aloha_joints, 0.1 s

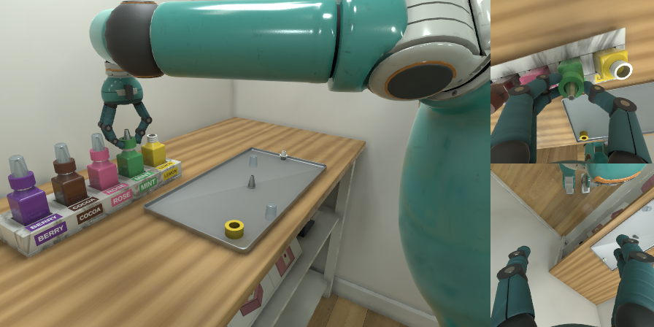R joints 111 53 -47 120 122 -108 12, 293 -84 1161, 0 0 -100, 0 100 0, 126, tips 0 -75 146, 12 74 147, -12 74 147. L joints 63 80 -44 62 -93 92 -70, 496 571 930, 0 0 -100, 41 -91 -1, 27, tips 0 22 145, 12 -22 146, -12 -21 146. Torso joints 465. Base. Camera -246 528 1170, 87 -30 -39, -31 -95 3
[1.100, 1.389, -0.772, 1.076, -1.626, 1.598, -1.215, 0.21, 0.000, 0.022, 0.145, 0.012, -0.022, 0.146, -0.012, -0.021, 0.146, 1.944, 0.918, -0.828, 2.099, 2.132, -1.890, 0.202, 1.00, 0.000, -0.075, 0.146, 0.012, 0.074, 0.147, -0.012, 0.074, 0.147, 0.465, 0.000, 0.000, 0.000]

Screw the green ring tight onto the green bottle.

[1.098, 1.397, -0.777, 1.088, -1.618, 1.592, -1.698, 0.10, 0.000, 0.003, 0.137, 0.012, -0.005, 0.140, -0.012, -0.006, 0.141, 1.944, 0.918, -0.827, 2.100, 2.132, -1.890, 0.202, 1.00, 0.000, -0.075, 0.146, 0.012, 0.074, 0.147, -0.012, 0.074, 0.147, 0.465, 0.000, 0.000, 0.000]
